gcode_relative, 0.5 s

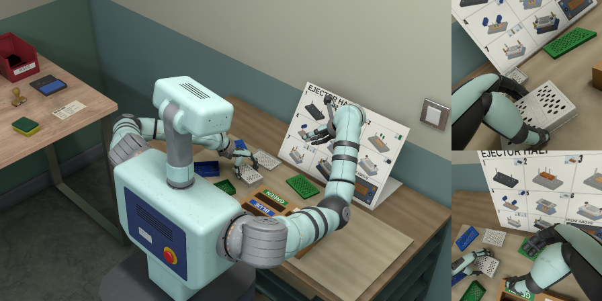R 553 19 263, -42 72 -55, 78 -1 -62, 46, tips 13 10 104, 18 69 105, 4 68 105. L 496 232 32, -6 -30 -95, -99 17 1, 57, tips 13 -6 104, 18 -76 105, 3 -76 105. Base. Camera -638 -813 1353, 55 56 -62, 70 -71 -2

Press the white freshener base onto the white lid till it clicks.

T1 G91 G1 X0.1 Y-0.2 Z0.5 A-0.1 B0.1 C0.5 S46.0
T2 G91 G1 X13.3 Y2.4 Z37.9 A0.0 B0.0 C1.5 S42.3
